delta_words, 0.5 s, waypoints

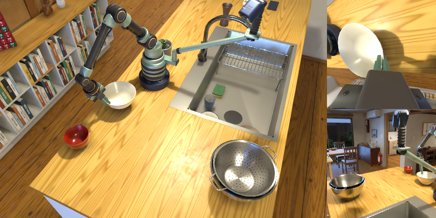R -284 963 878, 25 93 28, -62 38 -69, 3. Camera 1968, 0 76 66, 100 1 0

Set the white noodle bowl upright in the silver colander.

R right 1 up 30 near 1 tipaway 1 close 3
